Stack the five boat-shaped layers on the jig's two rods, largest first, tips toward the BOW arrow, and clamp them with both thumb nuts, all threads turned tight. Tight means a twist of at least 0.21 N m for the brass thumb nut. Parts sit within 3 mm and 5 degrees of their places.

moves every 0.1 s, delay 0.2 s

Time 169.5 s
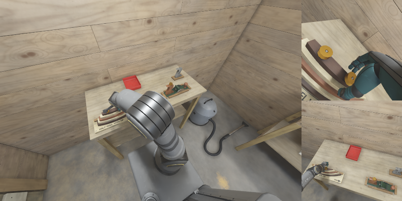C550 R446639351500600500455500589043t512510604i517566606m503566605e502549279

R496483498500477500500
R493488496500468500500
R490493496500463500500t500501500
R489497495500458500500
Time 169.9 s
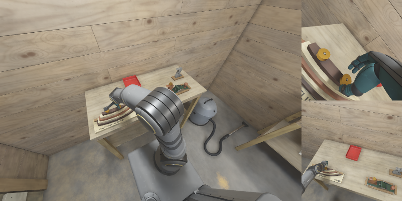C550 R445635351500600500440500580040t512513604i518565605m503566605e509547282

R486498494500452500500e504504525
R484498493500445501500e498507529
R482498492500441502500
R481498491500438502500
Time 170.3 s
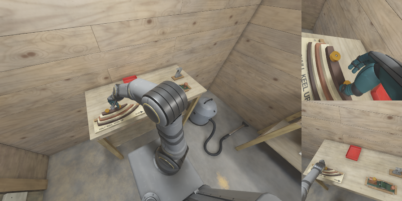C550 R441634348502600500406502535039t512513604i518565605m503566605e510548289

R481499490500437502500
R482500490499437501500
R482501491499437500500
R484501492499439500500
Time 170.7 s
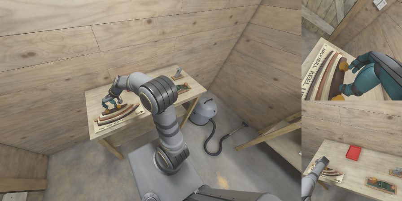C550 R434634345500600501405500468039t512513604i518565605m503566605e505553300

R486501493500446500500
R490500494500458500500
R494500496500474500500
hold
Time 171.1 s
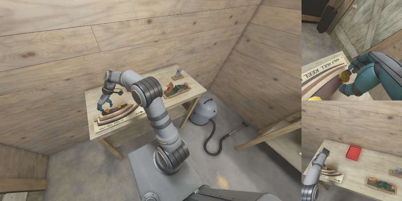C550 R430634343500600500435500424039t512513604i518565605m503566605e497563311

hold
hold
hold
R500505500
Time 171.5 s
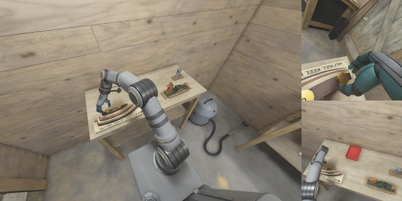C550 R429634342500600500444500417039t512513604i518565605m503566605e495566313

R500510500
R500515500
R500516500t500502500i500498500m500497500
R500514500t500505500i500495500m500495500
R500510500
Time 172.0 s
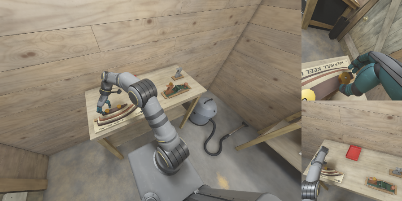C550 R429639342500600500444500417038t512514604i518565605m503564605e495567313

Rt500504500i500496500m500495500
R501502501t500504500i500496500m500495500
Ri500496500
Rt500504500i500496500m500495500
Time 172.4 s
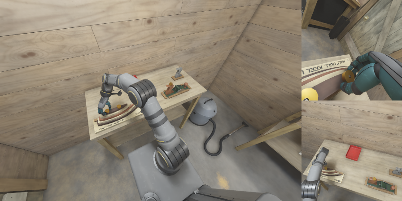C550 R429640342500600501444500417028t512518604i518559605m503558605e494567314

Rt500504500i500496500m500495500
Rt500505500i500496500m500495500
Rt500505500i500501500m500495500
R501502500499501500500t500502500i499500500m500499500
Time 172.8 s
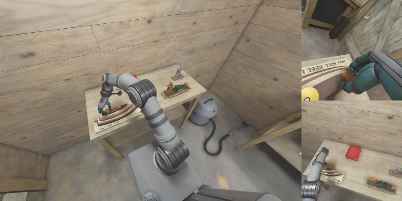C550 R429640342500600501444500417023t512519605i518556605m503554606e494567314

R501502500499507500500t501512497i499493498m500497498
R501502500499514500500t502523493i499486496m500493497
R500502500500520500500t504531488i499482493m501490495
R500501501500523500500
R499501501500524500500t505529489i499482494m501489496
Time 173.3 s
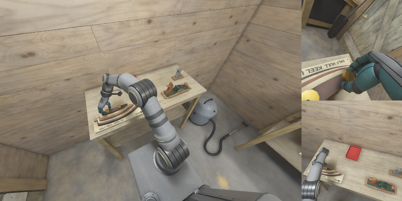C550 R429640342500600500435500424020t511521604i518554605m503554605e495565313

R500501501500524500500
R500501501500525500500
R500501501500525500500
R500501502500525500500t506530488i499484493m500489495
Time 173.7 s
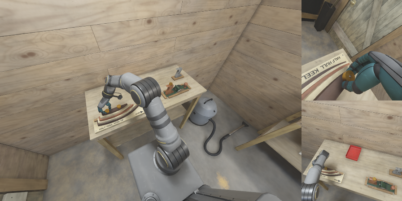C550 R429640342500600501418500443019t511521604i518553605m504553605e499561309

R500501502500524500500
R500501502500524500500
R500501502500524500500
R500501502500525500500
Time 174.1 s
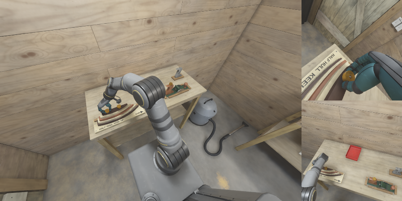C550 R429640342500600500407500464019t510521604i518553605m504553605e501557305

R500501502500525501500t508530488
R500501502500525501500
R500501502500523501500
R500501502500517500500
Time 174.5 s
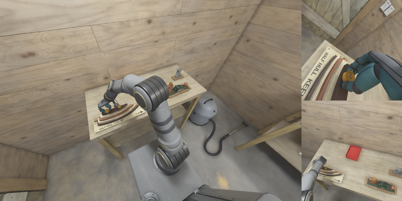C550 R429640342500600500401500489019t510521604i518553605m504553605e503554300

hold
hold
hold
hold
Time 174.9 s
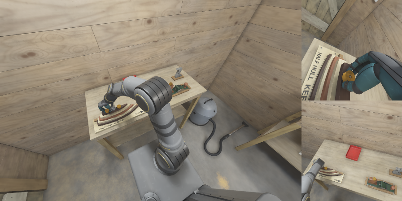C550 R429640342500600501400500507019t510521604i518553605m504553605e504552298

R500501502500509500500t509530488
R500501502500517500500
R500501502500524500500
R500501501500526501500
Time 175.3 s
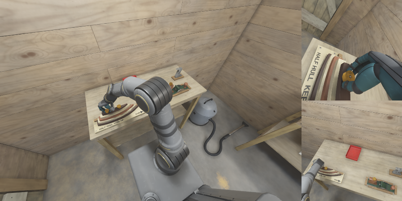C550 R429640343501600501401500517019t511521604i518553605m504553605e504552297

R500501502500527501500
R500501502500526501500
R500501502500519500500t510530488i499484494
hold
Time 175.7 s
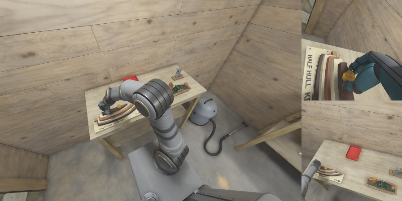C550 R429640343500600500410500543019t511521604i518553605m504553605e503551292

R501501501500505500500
R501501501
hold
hold
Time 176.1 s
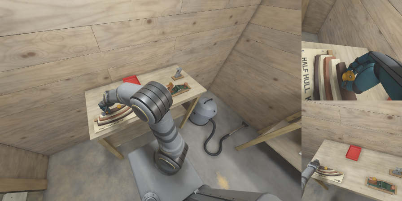C550 R429640343500600501413500549019t512521604i519552605m504553605e502550290

R501501501499507500500
R501501501499514500500
R501501501499521500500
R501501502500522500500
R501501501500517500500
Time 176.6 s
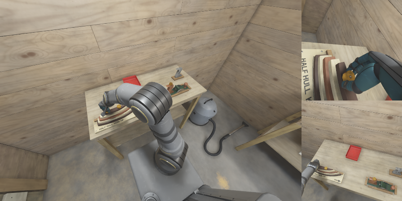C550 R429640343500600500417500555019t512522604i519552605m504554605e501550287

hold
hold
hold
R501501502
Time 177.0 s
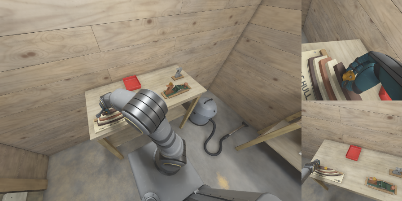C550 R429640343500600500427500569019t512522604i519552605m504554605e498551283

hold
Rt510530488m500488495
R501501502500504500500
R501501502500510500500
R501501502500515500500
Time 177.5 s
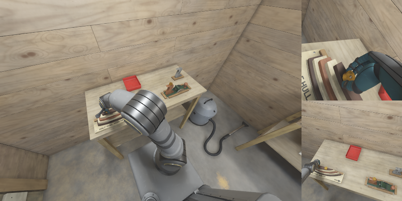C550 R429640343500600500428500570018t512522604i519552605m503553605e498551282

R501501502500519499500
R500501502500517499500
hold
R501501501500506500500
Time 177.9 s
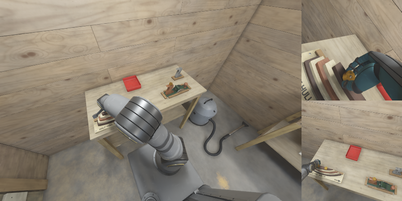C550 R429640343500600500440500580018t512522604i519552605m502553605e494552276

hold
hold
hold
R501501502500509499500e488508486
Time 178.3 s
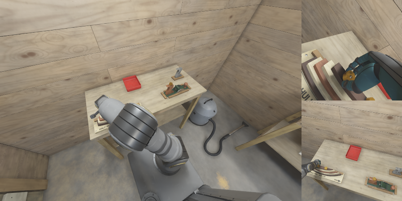C550 R429640343500600500444500583018t512522604i519552605m502553605e493553275

R501501502500517499500t511530487i497484493
R501501502500524500500
R501501502500526500500
R502501502500520500500
Rt510530487i501484494
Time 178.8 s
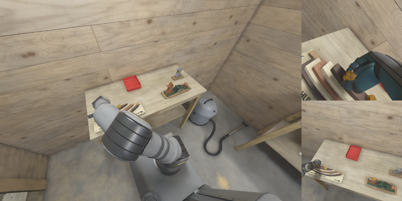C550 R429640343500600500461500592019t513522604i516553605m503553605e487557267

hold
hold
hold
Rt508523492i499487496m501490496
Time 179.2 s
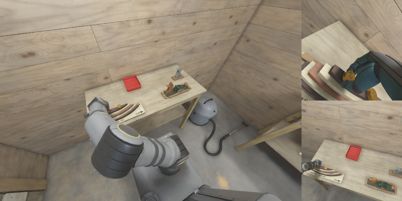C550 R429640343500600501469499595019t512521604i518553605m503554605e484559264

Rt503508498i499496499m500497499
Rt500499500i500501500m500501500
Rt500499500i500501500m499502500
Rt501498500i500502500m500503500
Rt501498500i500502500m500503500
Rt501495500i500506500m500506500
